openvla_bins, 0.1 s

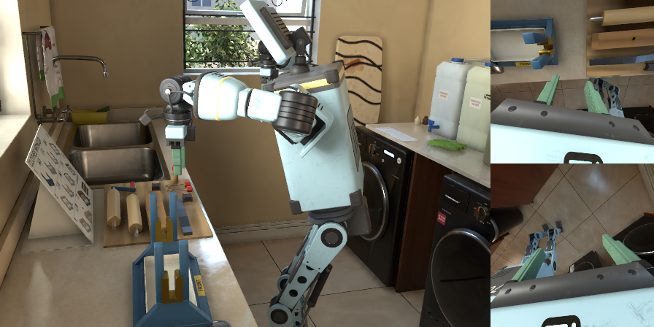R 96 -301 2106, -2 95 31, 25 -30 92, 110. L -176 9 1278, -2 95 31, 4 -31 95, 49. Base. Camera 666, 3 -95 -31

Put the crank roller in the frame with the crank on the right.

128 128 128 128 128 128 255 126 131 143 127 142 132 113 128 128 128
